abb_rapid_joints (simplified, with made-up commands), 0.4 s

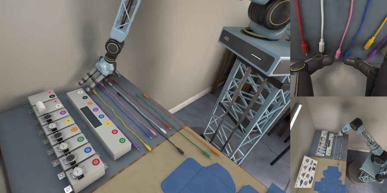R joints 10 64 -8 96 7 1 -57, 784 -237 22, 30 -20 -93, 77 62 12, 23, tips 0 -24 158, 30 125 157, 0 22 160, -30 125 157. Torso joints 693. Base. Camera 756 662 612, -22 -76 -61, -97 21 9
MoveAbsJ [9.5,63.9,-8.4,96.2,7.2,0.5,-56.8], v10, fine, tool0;
g_MoveTo 22.6;
Set_thumb [0.0,-24.3,158.0];
Set_index [30.3,124.7,157.1];
Set_middle [0.0,21.6,159.7];
Set_ring [-30.3,124.7,157.1];
Set_torso [693.5];
Set_base [0.0,0.0,0.0];

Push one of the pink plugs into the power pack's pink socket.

MoveAbsJ [9.6,65.0,-8.3,95.5,7.1,0.0,-56.7], v30, fine, tool0;
g_MoveTo 22.3;
Set_thumb [0.0,-24.2,158.1];
Set_index [30.3,124.7,157.3];
Set_middle [0.0,21.9,159.9];
Set_ring [-30.3,124.7,157.3];
Set_base [-0.2,0.0,0.0];
